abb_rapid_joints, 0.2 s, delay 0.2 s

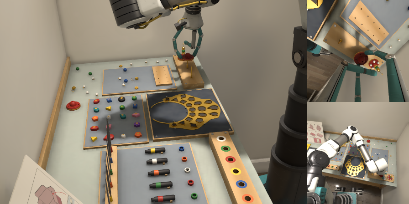R joints -46 64 -109 131 126 82 115, -414 -259 76, -17 0 -99, -99 2 17, 65, tips 0 53 155, 29 15 200, -27 15 200. Torso joints 432. Base. Camera 787 -716 658, -83 21 -53, 27 96 -4
MoveAbsJ [-45.9,64.0,-108.9,130.8,126.3,82.2,115.5], vmax, fine, tool0;
g_MoveTo 65.1;
Set_thumb [0.0,53.0,154.6];
Set_index [29.4,14.9,199.7];
Set_middle [-26.8,15.5,199.5];
Set_torso [431.6];
Set_base [0.0,0.0,0.0];

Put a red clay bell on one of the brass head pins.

MoveAbsJ [-44.7,63.5,-108.6,129.9,127.8,81.2,115.6], vmax, fine, tool0;
g_MoveTo 50.2;
Set_thumb [0.0,52.8,154.6];
Set_index [18.5,13.5,197.7];
Set_middle [-15.4,14.2,197.2];
